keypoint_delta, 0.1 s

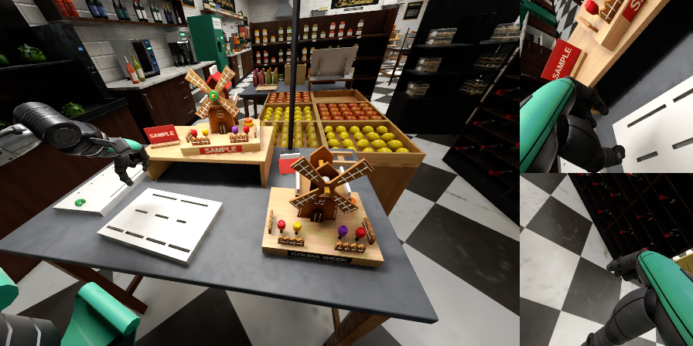R 529 159 -106, 0 100 0, 89 -1 45, 96, tips 15 -12 123, 21 106 124, 4 106 125, -13 107 122, -28 104 102. L -369 283 385, -23 97 5, -17 1 -98, 29, tips 15 -16 125, 15 -77 125, 6 -44 74, -10 -40 66, -21 -39 60. Base. Head 25 30. Camera 452, -4 62 79, 100 7 0

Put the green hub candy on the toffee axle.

R500500500 L449523508481494498482494507t500500500i501500500m500501500r500500501l500499500 B500500500
